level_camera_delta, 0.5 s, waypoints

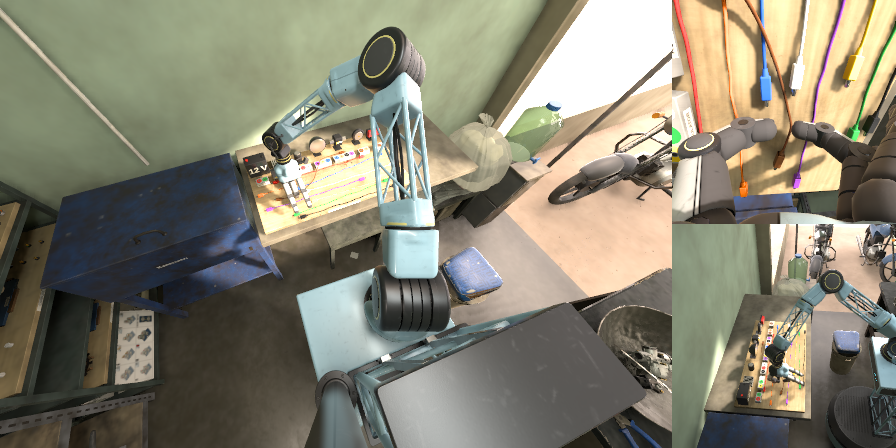R -197 811 657, 6 99 -12, 46 -13 -88, 17, tips 0 -21 157, 30 124 157, 0 19 160, -30 124 157. Camera 847, 0 86 51, 100 0 0

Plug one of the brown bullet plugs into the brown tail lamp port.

R464454483505518508503t500498500i500501500m500501500r500500500
